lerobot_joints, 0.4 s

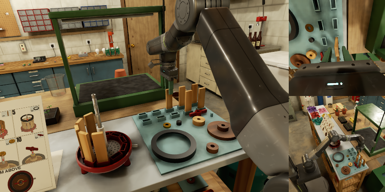R joints 0 58 45 0 77 -90, 739 -60 129, 0 0 -100, 100 1 0, 34. Torso joints 514. Base. Camera -14 273 471, 88 -24 -41, -29 -96 -7
{"j1.pos": -0.5, "j2.pos": 57.9, "j3.pos": 45.3, "j4.pos": -0.1, "j5.pos": 76.8, "j6.pos": -90.1, "grip.pos": 31, "t1.pos": 513.5, "forward.pos": 0.0, "left.pos": 0.0, "turn_left.pos": 0.0}

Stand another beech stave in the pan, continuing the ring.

{"j1.pos": -0.4, "j2.pos": 57.6, "j3.pos": 45.8, "j4.pos": 0.1, "j5.pos": 76.2, "j6.pos": -90.6, "grip.pos": 0, "t1.pos": 513.5, "forward.pos": 0.0, "left.pos": 0.0, "turn_left.pos": 0.0}
